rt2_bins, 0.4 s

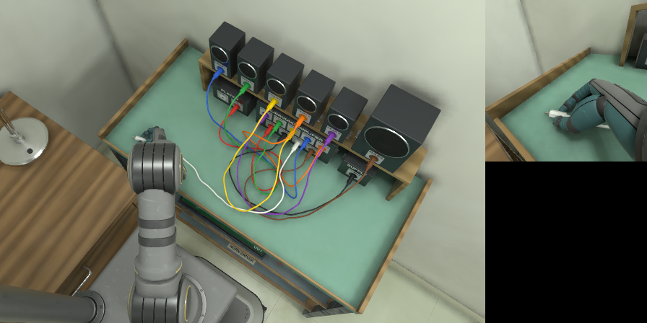R 368 372 11, -22 75 -63, 97 26 -3, 2, tips 13 27 104, 14 48 105, 6 36 56. Base. Camera 111 -148 1062, 32 21 -92, 56 -83 0

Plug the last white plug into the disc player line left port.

0 134 123 145 127 125 83 255 128 128 128 128 128 128 128 128 128 128 128 128
